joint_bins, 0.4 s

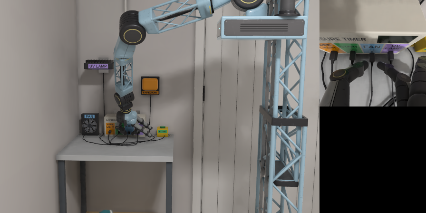R joints 1 102 -43 74 55 8 132, 645 -495 40, 2 -58 -81, -100 -2 -1, 23, tips 0 -24 175, 30 122 160, 0 22 178, -30 125 157. Torso joints 902. Base. Camera 246 1682 534, 10 -98 -15, -99 -10 0

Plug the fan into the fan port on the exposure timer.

128 128 128 128 128 128 128 24 128 131 128 128 128 128 128 124 128 128 128 128 128 128 128 128
